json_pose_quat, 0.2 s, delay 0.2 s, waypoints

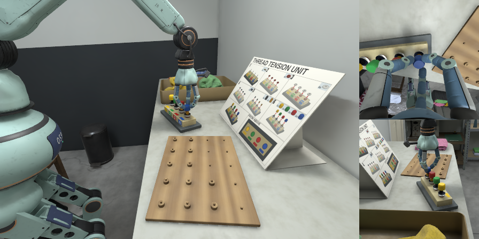R 549 -78 864, 0 0 -100, -60 -80 0, 24, tips 0 -21 146, 18 4 146, -12 17 146. Camera 237 -686 1118, 37 83 -43, 90 -43 -5
{"arm": {"position": [0.549, -0.078, 0.864], "rotation": [0.001, -0.948, 0.317, 0.000], "gripper": 0.024, "thumb": [0.000, -0.021, 0.146], "index": [0.018, 0.004, 0.146], "middle": [-0.012, 0.017, 0.146]}}

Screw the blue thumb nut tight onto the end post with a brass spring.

{"arm": {"position": [0.547, -0.077, 0.882], "rotation": [0.001, -0.950, 0.312, 0.001], "gripper": 0.043, "thumb": [0.000, -0.029, 0.146], "index": [0.027, 0.015, 0.146], "middle": [-0.025, 0.015, 0.146]}}
